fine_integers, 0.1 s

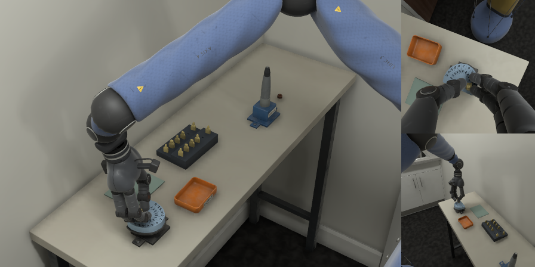R 684 210 92, -12 -20 -97, -54 84 -10, 5, tips 0 -14 176, 15 12 177, -15 15 178. Base. Camera -181 795 1126, 59 -52 -62, -67 -75 0
68429,20975,9197,8216,-28474,2361,486,0,-1422,17641,1517,1158,17712,-1517,1470,17821,0,0,0

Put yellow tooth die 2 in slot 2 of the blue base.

68435,21019,8976,8255,-28396,2219,0,0,-1162,17561,1517,1231,17671,-1517,1093,17679,-13,16,3
